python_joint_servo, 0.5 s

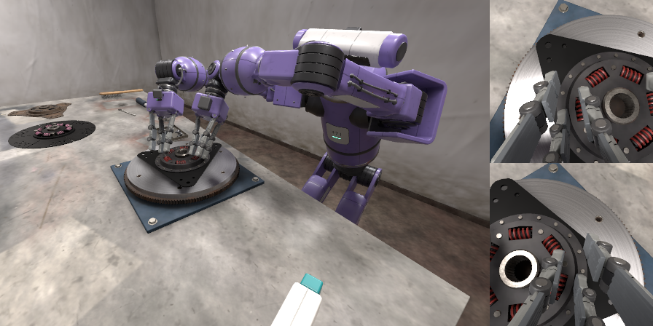R joints 46 92 2 105 -78 69 -3, 619 -326 99, 44 38 -81, 54 -84 -11, 20. L joints 145 17 -88 87 -101 96 -52, 559 -218 104, 56 20 -80, 45 -89 10, 19. Torso joints 349. Camera 943 341 439, -63 -60 -49, -70 71 3
right.servo_j([0.798, 1.609, 0.040, 1.836, -1.367, 1.203, -0.058])
right.gripper.move(0.020)
left.servo_j([2.523, 0.293, -1.534, 1.527, -1.763, 1.676, -0.901])
left.gripper.move(0.019)
torso.move(0.349)

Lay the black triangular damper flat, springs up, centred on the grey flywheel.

right.servo_j([0.723, 1.591, 0.094, 1.858, -1.326, 1.182, -0.036])
right.gripper.move(0.014)
left.servo_j([2.509, 0.281, -1.536, 1.536, -1.814, 1.629, -0.835])
left.gripper.move(0.014)
torso.move(0.348)
